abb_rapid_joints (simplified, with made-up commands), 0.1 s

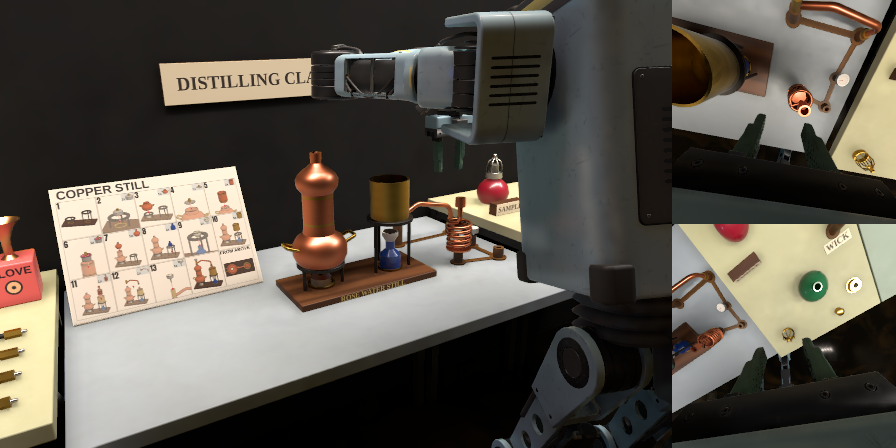R joints 106 38 -70 98 -87 110 -120, 483 -203 1127, 0 0 -100, 0 -100 0, 50. L joints 107 39 -93 112 90 -88 92, 428 155 1002, -1 0 -100, 33 -94 -1, 50. Torso joints 481. Base. Camera -722 577 1257, 94 -12 -31, -14 -99 -4
T_ROB_R: MoveAbsJ [105.7,38.4,-69.8,97.6,-87.4,110.0,-120.3], v10, fine, tool0;
T_ROB_R: g_MoveTo 50.2;
T_ROB_L: MoveAbsJ [107.1,39.1,-93.2,111.8,90.3,-87.6,92.1], v10, fine, tool0;
T_ROB_L: g_MoveTo 49.9;
Set_torso [480.7];
Set_base [0.0,0.0,0.0];

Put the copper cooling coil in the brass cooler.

T_ROB_L: MoveAbsJ [103.6,33.5,-94.6,107.4,86.7,-85.0,93.5], v300, fine, tool0;
Set_base [-0.2,0.1,0.0];
